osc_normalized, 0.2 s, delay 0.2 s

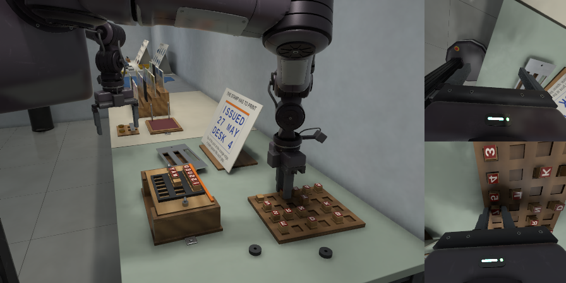R 529 -254 790, 0 0 -100, -45 -89 0, 28. L 330 256 891, 0 0 -100, 99 -13 0, 110. Base. Camera -87 -661 1203, 63 69 -36, 74 -67 -1

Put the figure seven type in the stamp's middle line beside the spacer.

[0.000, 0.000, 0.000, 0.000, 0.000, 0.000, 1.00, 0.000, 0.000, 0.000, 0.000, 0.000, 0.000, -1.00, 0.000, 0.000, 0.000]
